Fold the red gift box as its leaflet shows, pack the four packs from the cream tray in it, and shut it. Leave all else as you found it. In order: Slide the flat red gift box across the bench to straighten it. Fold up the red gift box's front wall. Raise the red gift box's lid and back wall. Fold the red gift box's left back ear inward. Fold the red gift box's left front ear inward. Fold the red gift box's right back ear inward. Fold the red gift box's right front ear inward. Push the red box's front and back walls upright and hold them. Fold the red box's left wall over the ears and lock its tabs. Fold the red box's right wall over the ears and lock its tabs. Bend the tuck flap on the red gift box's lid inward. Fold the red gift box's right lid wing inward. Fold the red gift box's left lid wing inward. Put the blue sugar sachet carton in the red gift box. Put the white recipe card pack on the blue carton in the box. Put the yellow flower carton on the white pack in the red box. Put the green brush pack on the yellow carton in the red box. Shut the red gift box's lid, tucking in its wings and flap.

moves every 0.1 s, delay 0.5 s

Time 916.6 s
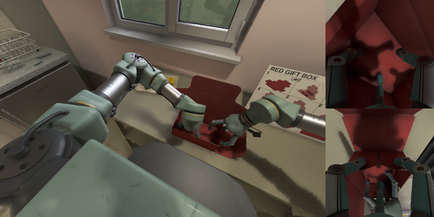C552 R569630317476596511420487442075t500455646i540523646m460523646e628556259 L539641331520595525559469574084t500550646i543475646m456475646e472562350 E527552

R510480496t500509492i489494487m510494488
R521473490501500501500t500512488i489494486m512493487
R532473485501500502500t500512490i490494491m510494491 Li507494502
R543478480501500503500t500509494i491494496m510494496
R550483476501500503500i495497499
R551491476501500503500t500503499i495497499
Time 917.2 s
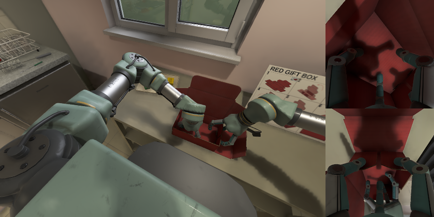C552 R569629317477597511420487442070t500457645i537521645m463522644e628555258 L539641331520595525559469574085t500550646i543475647m456475647e471562350 E527552

R549499477501500503500t500504500e516496455
R541509480t500495502m502499499e511501464
R533518484t500503500m501500500
R520524491 Lm483487500
R508527496m499500500 Li507494501
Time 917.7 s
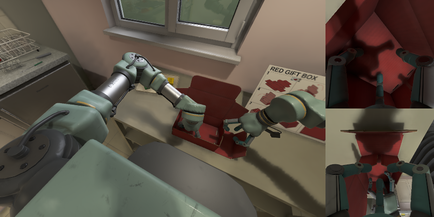C552 R583620311474596513420486442036t500473633i522513633m479512633e636551243 L539641331520595525559468574085t500550646i543475647m456475647e471562350 E527552

R500527501
R495525503
R493524503
R492523503
R493523503
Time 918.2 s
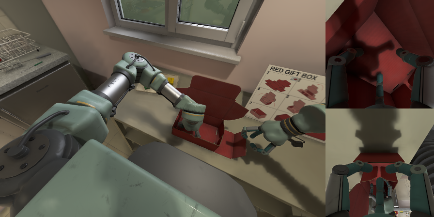C552 R596625304472595513420484442030t500476633i520511632m481511632e639553233 L539641331520595525559468574084t500550646i544475647m457475647e471562351 E527552

R493521504 Lm482487499
R495516503
hold
hold
hold
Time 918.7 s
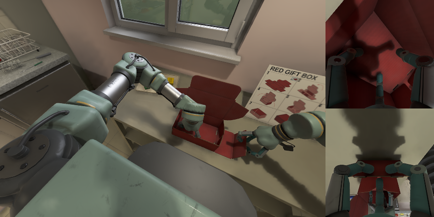C552 R595634305472595513420484442030t500477633i520511632m480511632e638558236 L539641331520595525559468574085t500550646i544475647m457475647e471562351 E527552

Li507495501m481487499
hold
R499499500t500504500i497498500m503498500
Ri496498500m504498500
Rt500504499i496498500m504498500
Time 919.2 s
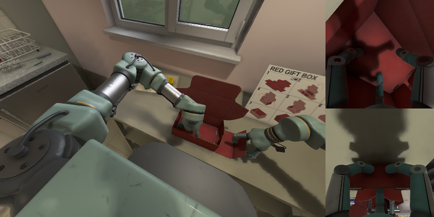C552 R593639306472595513420484442030t500477633i520511632m480511632e637560237 L539641331520595525559468574085t500550646i544475646m457475647e471562350 E527552

R498499501t500504500i496498500m504498500
Ri496498500m504498500 Li507495502
Rt500503500i496498500m504498500
Rt500504500i496498500m504498500 Lm480487499
Rt500504500i496498500m504498500
Rt500504500i496498500m504498500
Rt500505500i496497500m504498500
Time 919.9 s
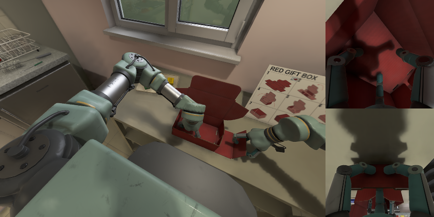C552 R593639306472595513420484442019t500483633i515509632m485509632e637560238 L539641331520595524559468574085t500550646i544475646m457475647e471562351 E527552

Rt500505500i495497500m504498500
Rt500499500i495497500m500500499 Lm480487498
R499499500i495498499m500500499 Li508495501
Rt500504497i496499496m505497496
R499497501t500507496i493498494m509495494
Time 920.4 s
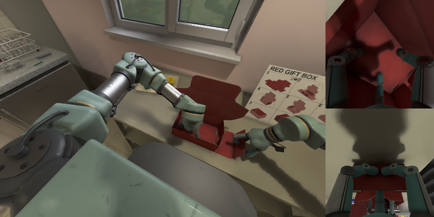C552 R593639306472595513420484442008t500488633i510506633m490506633e637560238 L539641331520595524559469574084t500550646i543475647m457475647e471562351 E527552

R499495501500500499500t500509495i491496492m511494492 Lm484488499
R497491502499500497500
R495487502498500496500 Li507494502m488489500
R491482504497500494500 Li506494502m491490501
R489478505497500493500 Lm494492501
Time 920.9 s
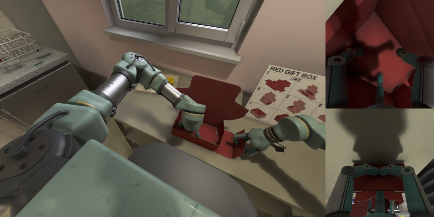C552 R593639306472595513420484442003t500490632i507503633m490506633e637560238 L539641331520595525559469574087t500550646i544475646m453474646e471562351 E527552

R486475507496500492500 Li505494502m497494501
R483474508496500492500 Li504494501m500495501
R479473510495500491500 Li504494502m502496502
R476473511495499490500 Li503494502m504496502
R472475513495499490500 Lm506497502
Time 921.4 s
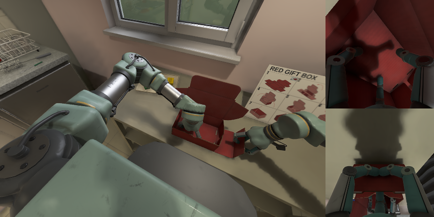C552 R592635306476596511419487442003t500491632i507503632m490506633e636557241 L540641331520595524559469574094t500550646i546475647m446470646e470562351 E527552

R470478514495499490500 Li502494501m507498502
R469482515496500490500 Li501493501m509499502
R469485515496500490500e471479543 Li500493501m511500501
R470490514496500491500 Lm512500501
R472493513496500492500 Li499493501m514501501
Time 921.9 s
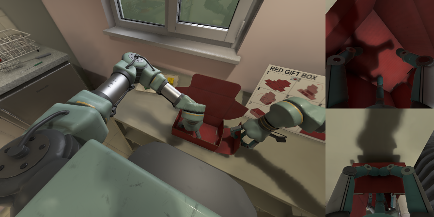C552 R586626309487599506418493443003t500491632i507503632m489507634e631549253 L540641331520595524560469574093t500550646i547475647m447471646e470562351 E527552

R475496512496500494500 Li498493502m515502502
R479498510497500495500 Li497492501m517502501
R485499507498500496500 Li496492502m518503501
R490499504 Li495492502m520504501
Li494492502m521504501
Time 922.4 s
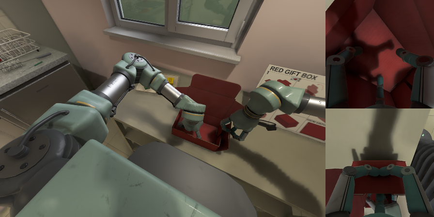C552 R575620314500600500418501443004t500491632i507503632m489507634e622541268 L540641330521595524560469574093t500550646i548476646m448471646e471562351 E527552

R497500501 Lm520503500
Li494491502
Li494491502m514500500
Lm508498500
Li495491502m504497501
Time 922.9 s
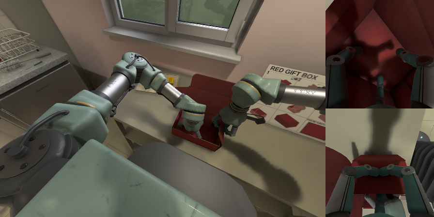C552 R569619317507600497418504443004t500491632i507503632m488507635e615539275 L540641330520595524560469574089t500550646i547476646m452474647e471562351 E527552

Lm501496501
Lm498495501
R500499500t500506496i492497494 Li495490501m496495501
R502496499501500503500t500497503i502503503m502498500 Lm494494501
R505491498502500505500t500472513i522514511m480511510 Li495490502m492494502
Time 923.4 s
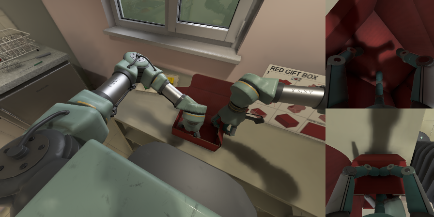C552 R569619317507600497418504443004t500491632i507503632m488507635e615539275 L539641331519595525560469574078t500550646i545476646m467478646e472561350 E527552

R509484496504500508500t500456514i540524514m465520511 Lm490493502
R514477494505500510500t500461509i537523509m466520508 Lm489493502
R518471492506500512500t500478502i534521502m478513503 Li497490502m488492502
R522468490506500513500i516510500 Li498490502m486491502
R530474485507500515500i504502500m496502500 Li499490502m485491502
R538484482507500516500t500497500i496498501 Lm483490501
